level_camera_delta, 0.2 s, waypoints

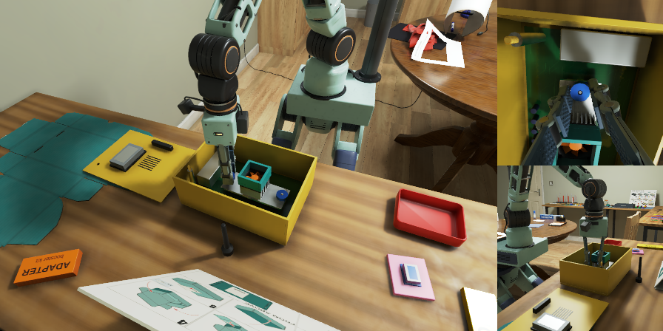R -65 483 464, 0 100 0, 10 0 99, 26. Base. Camera 545, -3 71 71, 100 4 0

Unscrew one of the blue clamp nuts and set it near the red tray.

R500498499500441501474 B500500500
